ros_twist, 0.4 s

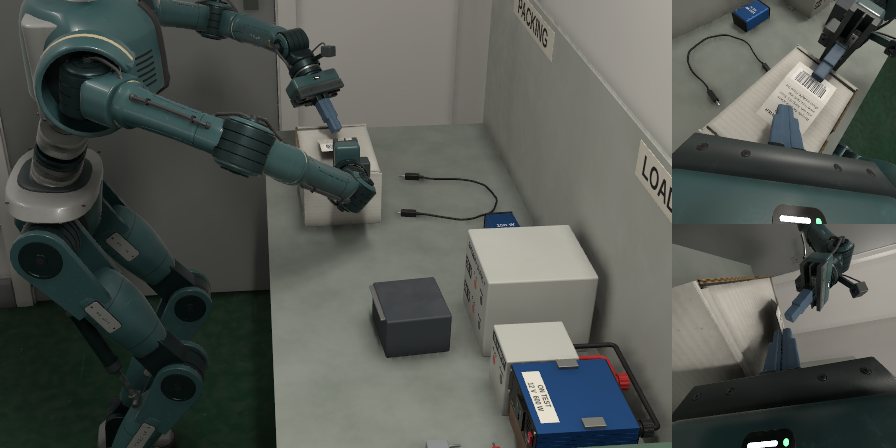R 497 -32 141, -5 100 -7, 0 7 100, 0. L 495 65 150, 39 -66 -65, -86 -51 0, 0. Base. Camera 343 -1815 1013, 7 86 -50, 100 -8 0

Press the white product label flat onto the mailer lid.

right_twist: {linear: {x: 0.001, y: 0.001, z: -0.001}, angular: {x: 0.00, y: 0.00, z: 0.00}}
right_gripper: {position: 0.013}
left_twist: {linear: {x: -0.002, y: -0.020, z: -0.053}, angular: {x: 0.00, y: 0.00, z: 0.00}}
left_gripper: {position: 0.000}
cmd_vel: {linear: {x: 0.000, y: 0.000}, angular: {z: 0.000}}
